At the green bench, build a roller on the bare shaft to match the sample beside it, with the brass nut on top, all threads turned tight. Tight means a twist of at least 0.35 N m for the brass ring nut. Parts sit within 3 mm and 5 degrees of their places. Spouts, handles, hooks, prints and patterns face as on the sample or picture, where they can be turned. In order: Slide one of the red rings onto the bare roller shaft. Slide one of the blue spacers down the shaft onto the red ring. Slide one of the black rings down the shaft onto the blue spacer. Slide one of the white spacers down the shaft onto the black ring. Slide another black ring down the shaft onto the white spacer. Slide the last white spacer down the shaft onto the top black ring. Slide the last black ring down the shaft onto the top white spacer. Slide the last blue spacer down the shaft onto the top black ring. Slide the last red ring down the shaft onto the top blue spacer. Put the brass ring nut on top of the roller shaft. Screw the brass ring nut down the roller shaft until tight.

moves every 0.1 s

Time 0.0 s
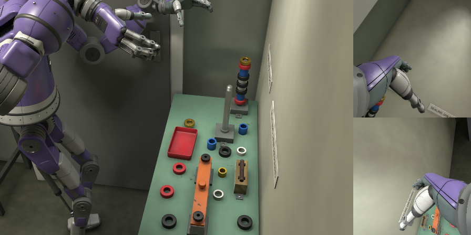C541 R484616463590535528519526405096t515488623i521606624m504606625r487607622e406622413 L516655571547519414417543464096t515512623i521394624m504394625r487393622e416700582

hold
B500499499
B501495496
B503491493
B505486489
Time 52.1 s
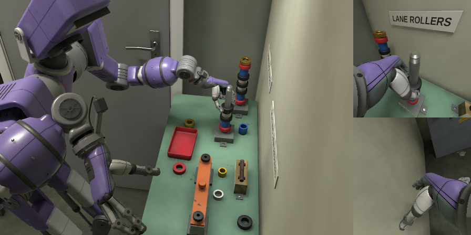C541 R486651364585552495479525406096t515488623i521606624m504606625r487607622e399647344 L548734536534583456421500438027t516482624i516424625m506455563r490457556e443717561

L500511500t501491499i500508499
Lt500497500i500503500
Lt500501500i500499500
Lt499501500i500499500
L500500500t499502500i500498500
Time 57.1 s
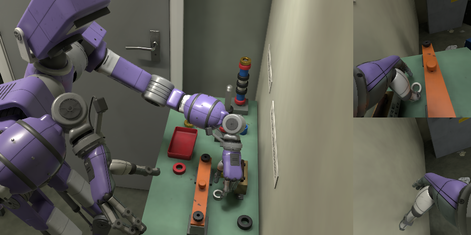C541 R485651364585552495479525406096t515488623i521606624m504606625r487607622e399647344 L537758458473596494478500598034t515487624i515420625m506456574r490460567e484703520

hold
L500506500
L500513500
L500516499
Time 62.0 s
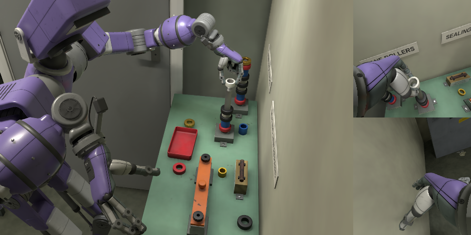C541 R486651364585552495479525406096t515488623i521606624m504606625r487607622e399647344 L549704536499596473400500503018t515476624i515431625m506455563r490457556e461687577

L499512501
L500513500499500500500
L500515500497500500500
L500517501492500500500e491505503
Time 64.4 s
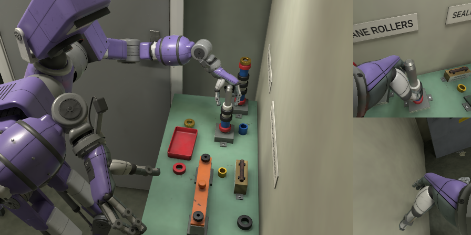C541 R486651364585552495479525406096t515488623i521606624m504606625r487607622e399647344 L549728537499591460400500503032t515486624i515421626m506457573r490460565e453696576

L500462512
L500454509499499500500
L500450500498496499500
L499459486498495499500
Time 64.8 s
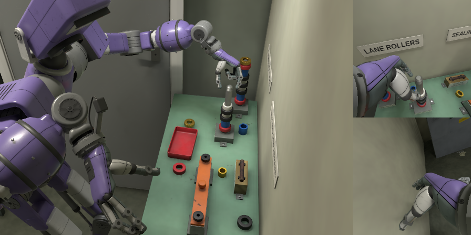C541 R486651364585552495479525406096t515488623i521606624m504606625r487607622e399647344 L549709540501591458400501500032t515486624i515421626m506457574r490460566e455688579

L500479467498494500500
L502499452497493500500
L503513448497492499500
L502520449497491499500t501504500i500496500
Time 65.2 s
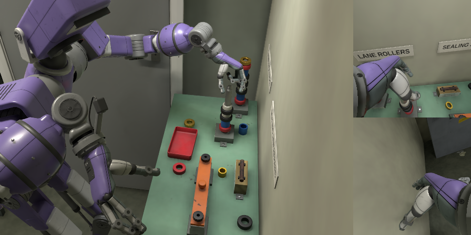C541 R486652363585553495479525406096t515488623i521606624m504606625r487607622e399647344 L550706522506589456401501490032t515486624i515421626m506457574r490460566e461692574

L502524451497491499500t501508500i500492500
L502525453497491499500t500507500
L501526453497490499500
L501527453496490498500
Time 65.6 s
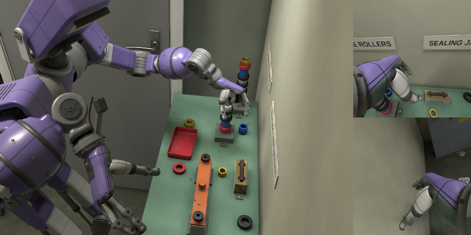C541 R485651364585553495479525406096t515488623i521606624m504606625r487607622e399647344 L551715503513587453403502477042t515492625i515414626m506457574r490460566e465704561

L500527454496490498500
L499528453497490499500
L499527454497490499500
L500526454497490499500e499518458
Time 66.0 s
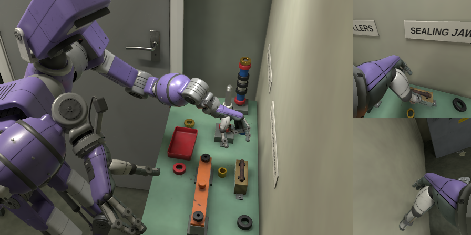C541 R485651363585553494479525406096t515488623i521606624m504606625r487607622e399647344 L551728480523584451408502461043t515493625i515413626m506457574r490460566e465715543

L500526452497490499500e499515456
L500526452497491498500e498513455
L501526452497491498500e500508457
L502526452497492499500e505500460
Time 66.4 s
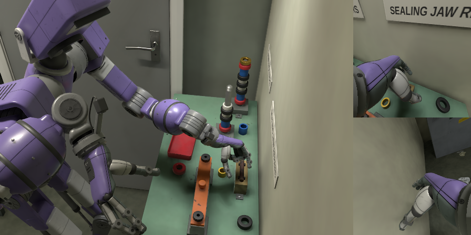C541 R485652364585553495479525406096t515488623i521606624m504606625r487607622e399647344 L552740458531581450415501448043t515493625i515413626m506457574r490460566e465720523

L504524453498493499500e506496459
L504525455498493499500e503495456
L504526457498495499500e504492458
L504526463499497500500e510486466
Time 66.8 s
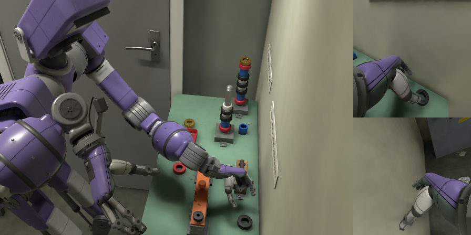C541 R486651364585553494479525406096t515488623i521606624m504606625r487607622e399647344 L553749440537579451420500440043t515493625i515413626m506457574r490460566e468718505

L504523477e511487480
L503517488e508490489
L501508497e504496497
hold
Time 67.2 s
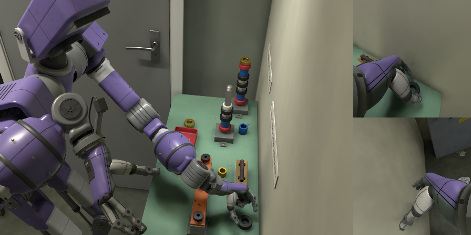C541 R486651364585552495479525406096t515488623i521606624m504606625r487607622e399647344 L555758431538579451421500439043t515493625i515413626m506457574r490460566e471713499

L499501501500500500500
hold
hold
L501506500e503497500
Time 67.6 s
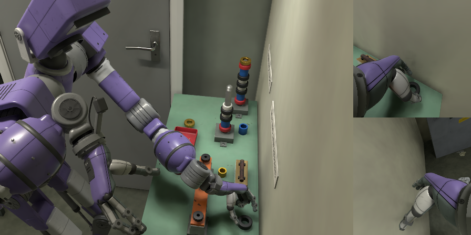C541 R486651364585552495479525406096t515488623i521606624m504606625r487607622e399647344 L555758431538579451421500439043t515493625i515413626m506457574r490460566e471714499

L501513500e505495500
L500516500e505495499
L500516501t500497500i500502500e505495498
L500512500t500494500i500504500e504496498
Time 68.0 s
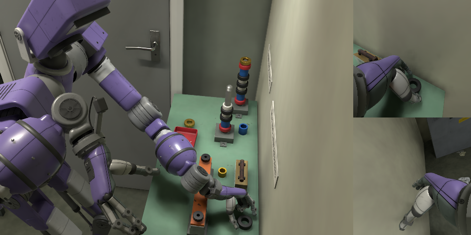C541 R486651364585552495479525406096t515488623i521606624m504606625r487607622e399647344 L555765431538579451421500439042t515492625i515413626m506457574r490460566e473711498

L500508500i500504500e503497498
L500505500t500496500i500504500
Lt500497500i500505500
Lt500497500
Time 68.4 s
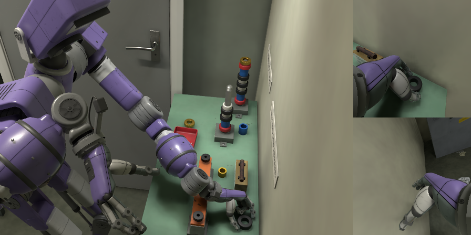C541 R485651364585552495479525406096t515488623i521606624m504606625r487607622e399647344 L555767431538579451421500439035t515487625i515418626m506457574r490460566e474711498

Lt500497500i500505500
Lt500496500i500505500
Li500505500
Lt500496500i500505500
Lt500498500i500503500
L500499500t500494499i500507499m500500499r500500499
L500491502t500489498i501511498m500500497r500500497e505498508
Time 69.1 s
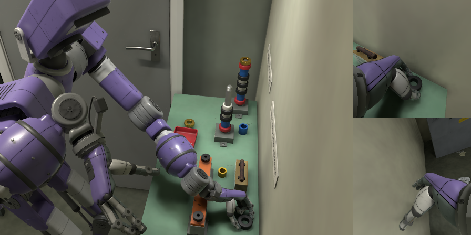C541 R486651364585552495479525406096t515488623i521606624m504606625r487607622e399647344 L555767431538579451421500439029t515484625i515424626m506457574r490460566e474711498

L500481506t500488498i501512498e510495517
L500472516t500487498i501513498m500500497r500500497e511497529
L499468525m500500497r500500497e508499537
L498469533m500500497e506500542
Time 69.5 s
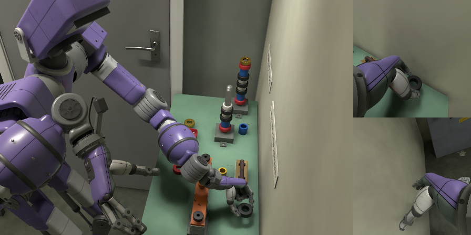C541 R486652364585552495479525406096t515488623i521606624m504606625r487607622e399647344 L555756438538579451421500439027t515483624i515425626m506457570r490460562e478710510

L498469539500499500500m500500497r500500497e501501543
L497472541500498500500
L498472542500498500500m500500497r500499497
L498474541500498500500
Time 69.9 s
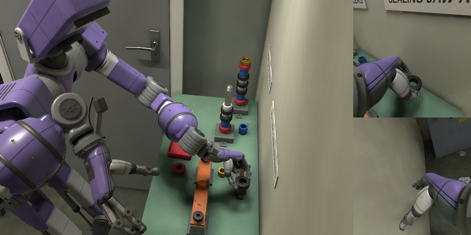C541 R486651364585552495479525406096t515488623i521606624m504606625r487607622e399647344 L553744453539579452422500437027t515483624i515425626m506457567r490460559e477709528

L498473542500498500500
L497472543500497500500m500499498r500499498e498488537
L497472542500497500500
L498472541500497500500
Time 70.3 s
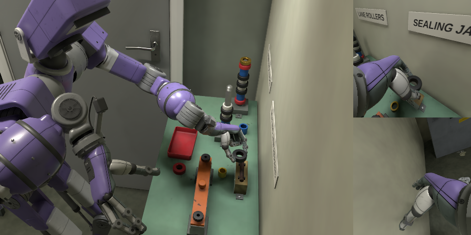C541 R486651364585552495479525406096t515488623i521606624m504606625r487607622e399647344 L552730474541579454425500434028t515483624i515425626m506456564r490458556e476705544

L498473540500497501500
L498471541500497500500e495482532
L497471541500497500500e494480532
L497472541500497500500e491481530
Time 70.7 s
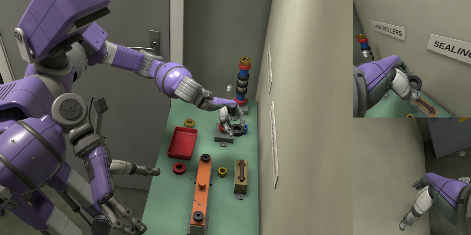C541 R486652364585552495479525406096t515488623i521606624m504606625r487607622e399647344 L551720490543579455428500431028t515483624i515425626m506455564r490458556e473698559

L497472542500497500500e489480529
L497474541500497500500e487479529
L497475541500497500500e485477528
L497476544500497500500
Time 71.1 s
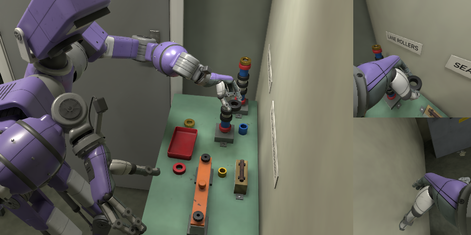C541 R486651364585552495479525406096t515488623i521606624m504606625r487607622e399647344 L549706511545578458431500427028t515483624i515425626m506455564r490458556e467689572

L498479545
L498487545500499501500
L498495541500499501500
L499501533500499500500
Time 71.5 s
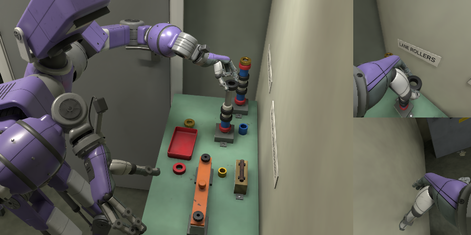C541 R486651364585552495479525406096t515488623i521606624m504606625r487607622e399647344 L548700530545579459433500426028t515483624i515425626m506455564r490458556e456678583

L500505522
L501505512
hold
hold
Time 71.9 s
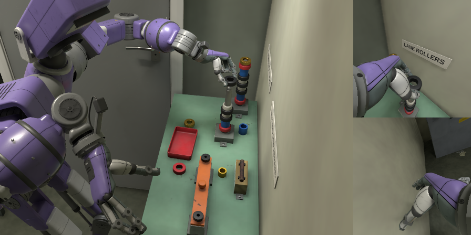C541 R486651364585552495479525406096t515488623i521606624m504606625r487607622e399647344 L548702536546579459433500426028t515483624i515425626m506455564r490458556e452675586

hold
L499505499
L499510499
L500512499
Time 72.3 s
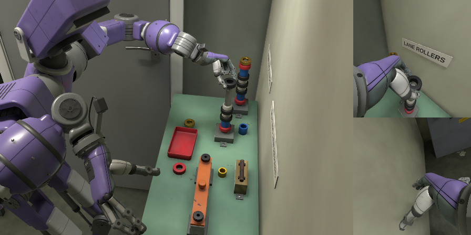C541 R485651364585552495479525406096t515488623i521606624m504606625r487607622e399647344 L548705536546579459433500426028t515483624i515425626m506455564r490458556e452676586

L500512499
L500513500
L500517500e499502500
L500526501
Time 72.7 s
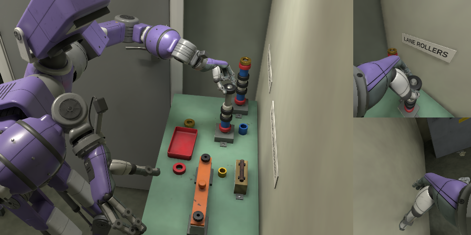C541 R486652364585553495479525406096t515488623i521606624m504606625r487607622e399647344 L548712536546579459433500426028t515483624i515425626m506455564r490458556e452677586

L500533500
L500531500
L499525500
L499517500
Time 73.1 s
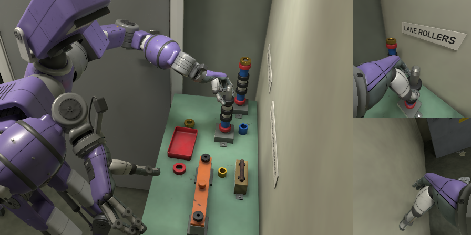C541 R486651364585552495479525406096t515488623i521606624m504606625r487607622e399647344 L548723536546579459433500426027t515483624i515425626m506455564r490458556e451682585

L500511500t501491499i502510499m500500499r500499500
Lt500497500i500503500
Lt500501500i500499500m500500501r500501500
L500499500t500501500m500500501r500501500
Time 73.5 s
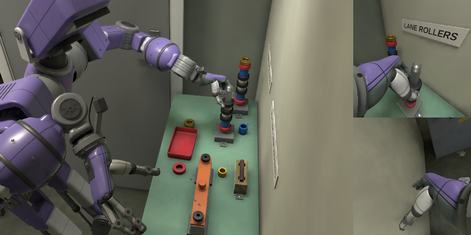C541 R486651364585552495479525406096t515488623i521606624m504606625r487607622e399647344 L548726536546579459433500426029t515484624i515424626m506456564r490458556e450683584

Lt500502500i500498500
Lt500502500i500498500
Lt500506500i500493500m500500501r500500502
Lt500508500i500491500m500501505r500501505
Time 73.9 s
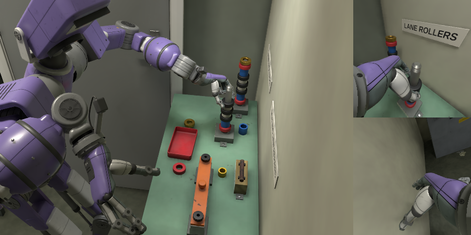C541 R486651364585552495479525406096t515488623i521606624m504606625r487607622e399647344 L548726536546579459433500426035t515488624i515419626m506456564r490458557e450683584

Lt500506500i500493500m500500506r500501505
Lm500500506r500501506
L497499502m500500505r500501505
L491495507m500501504r500501504
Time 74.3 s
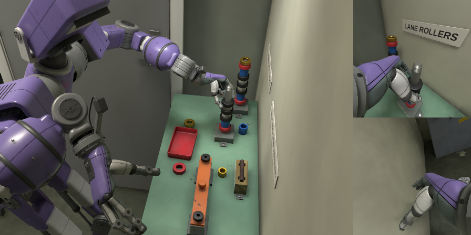C541 R486652363585553495479525406096t515488623i521606624m504606625r487607622e399647344 L547725537546579459433500426042t515492624i514414626m506456572r490460564e450683585

L489490514501501500500r500500503
L494486523503505500500
L502486526505510500500m500500501
L511489525507513500500
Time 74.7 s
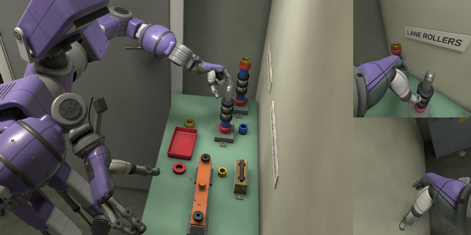C541 R485651364585552495479525406096t515488623i521606624m504606625r487607622e399647344 L546720546542581459426504433042t515493624i514414626m506457574r490460566e445672590

L516492518508515500500
L519492510509515500500
L520492504508515500500
L519491499508515500500
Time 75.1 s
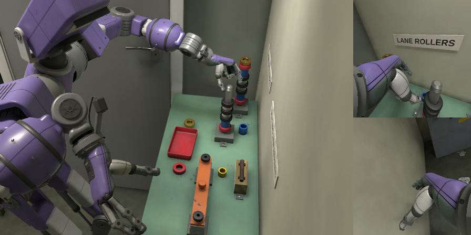C541 R486651364585552495479525406096t515488623i521606624m504606625r487607622e399647344 L554717551532586461413511453042t515492624i514414626m506457574r490460566e447671589

L517490496509515499500
L517492494509515499500
L517496493509515500500
L516501492509515500500
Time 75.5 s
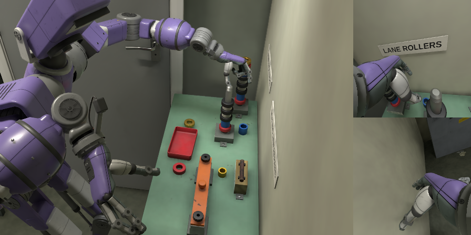C541 R485651364585552495479525406096t515488623i521606624m504606625r487607622e399647344 L560714548525591466405516473042t515492624i514414626m506457574r490460566e454675585

L514506492508515500500
L511510493508515500500
L509513494509515499500
L507515495509515499500
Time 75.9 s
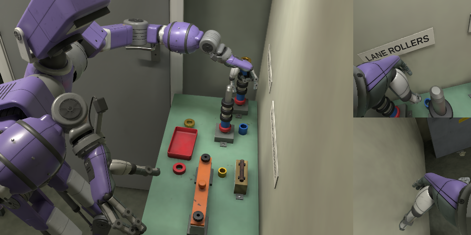C541 R486651364585553495479525406096t515488623i521606624m504606625r487607622e399647344 L565719545517595474402518500042t515492624i514414626m506457574r490460566e461678581

L505516495508515500500e511503492
L504517495508515500500
L503517496509515500500
L502516496509515500500
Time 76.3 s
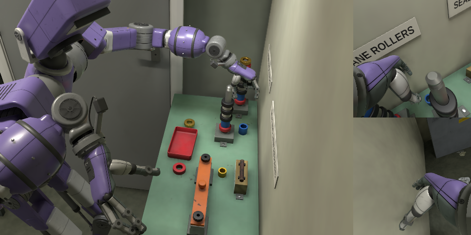C541 R486651364585552495479525406096t515488623i521606624m504606625r487607622e399647344 L567727543512598483404516525042t515492624i514414626m506457574r490460566e466680577

L502517496509515500500
L502519496509515500500
L502519496508515500500
L502519496508515500500
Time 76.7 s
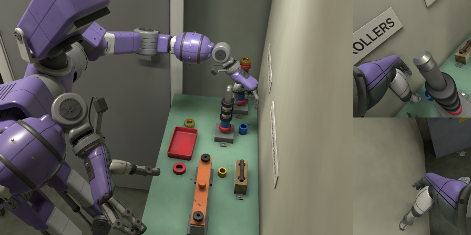C541 R486651364585552495479525406096t515488623i521606624m504606625r487607622e399647344 L568734542509599492412512545042t515492624i514414626m506457574r490460566e470683571

L501521496508515500500
L501523496509515499500
L501525496509514499500t500496500i500502500
L501527496508514500500
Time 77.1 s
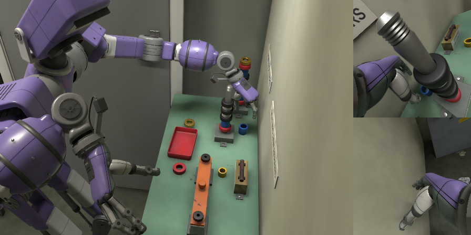C541 R485651364585552495479525406096t515488623i521606624m504606625r487607622e399647344 L568746541509600504426504567040t515491624i515415626m506457574r490460566e475687565

L500527497507512500500t500496500
L500523498504506500500t500497500i500503500
L500518499
L500509499i500503500
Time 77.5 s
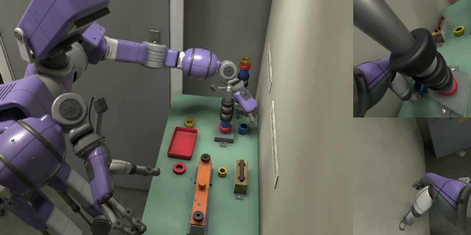C541 R486651364585553495479525406096t515488623i521606624m504606625r487607622e399647344 L568755540509599508432500573035t515487624i515418626m506457574r490460566e478690559

L500502500500500500500t501498500i501502500
Lt500501500i500500499
Lt500498500i500503500
L500502500t499500500i500501500
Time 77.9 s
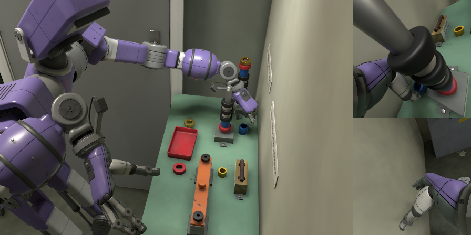C541 R486651364585552495479525406096t515488623i521606624m504606625r487607622e399647344 L568755540509599508432500573034t515487624i515419625m506457574r490460566e478690558

L501508500t500499500
L501513500
L500516500
L500515500t500496500i500505500
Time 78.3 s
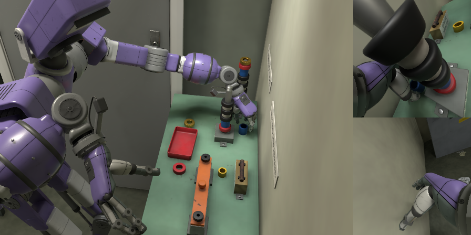C541 R486651364585552495479525406096t515488623i521606624m504606625r487607622e399647344 L568760540509599508432500573033t515486624i515420626m506457574r490460566e479692555

L500511500t500495500
L500507500i500505500
Lt500496500i500506500
L500501500t500496500i500506500
